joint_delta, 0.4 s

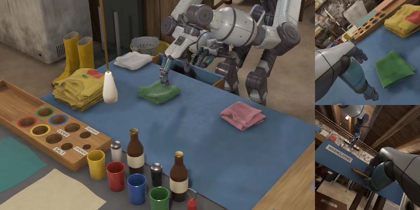R joints 54 31 -72 124 -68 -77 83, 613 11 722, 87 -1 -50, 50 -1 87, 6, tips 22 47 152, 30 73 154, 5 74 154. L joints 103 26 -43 75 41 -84 24, 985 177 917, 0 1 -100, -100 8 0, 110, tips 21 7 153, 30 -123 155, 6 -123 154. Torso joints 292. Base. Camera 2213 1158 1805, -63 -55 -55, -65 76 -3

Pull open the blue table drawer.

R493500496507493496496494t502520492i499485494m501492497 L500501500502500499501500t501499501i500501500m500500500 B500500500
